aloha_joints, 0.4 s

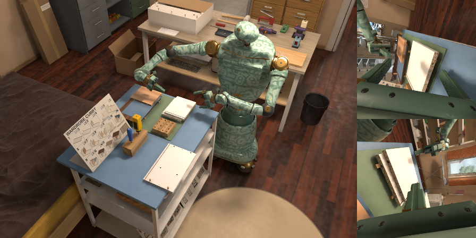R joints 56 78 -65 56 -68 126 110, 406 -482 149, 5 93 -35, 3 35 94, 0. L joints 59 6 -81 100 68 -40 90, 353 -228 112, -3 -91 -42, 3 42 -91, 110. Torso joints 270. Base. Camera 1967 382 1562, -65 -31 -69, -43 90 0
[1.032, 0.107, -1.421, 1.740, 1.188, -0.691, 1.579, 1.00, 0.981, 1.353, -1.140, 0.985, -1.193, 2.195, 1.914, 0.00, 0.270, 0.000, 0.000, 0.000]

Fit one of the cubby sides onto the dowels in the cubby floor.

[1.040, 0.101, -1.416, 1.721, 1.189, -0.687, 1.567, 1.00, 0.982, 1.352, -1.140, 0.984, -1.195, 2.196, 1.913, 0.00, 0.270, 0.000, 0.000, 0.000]
